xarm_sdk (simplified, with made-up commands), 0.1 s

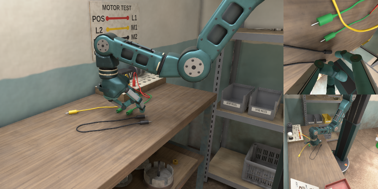R 422 -31 39, -54 -34 -77, -65 -41 64, 32, tips 0 30 106, 19 11 153, -18 11 152. Base. Camera 206 673 359, 26 -90 -34, -96 -28 1
arm.set_servo_cartesian([421.6, -30.5, 38.5, 140.1, 0.1, -57.7])
arm.set_gripper_position(184)
arm.move_thumb(0.0, 29.6, 106.4)
arm.move_index(19.1, 11.0, 152.7)
arm.move_middle(-18.3, 10.6, 152.3)
base.move(0.0, 0.0, 0.0)

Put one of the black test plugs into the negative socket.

arm.set_servo_cartesian([423.0, -30.2, 25.5, 140.1, 0.1, -58.2])
arm.move_thumb(0.0, 29.4, 106.1)
arm.move_index(19.1, 10.8, 152.0)
arm.move_middle(-18.6, 10.4, 152.4)
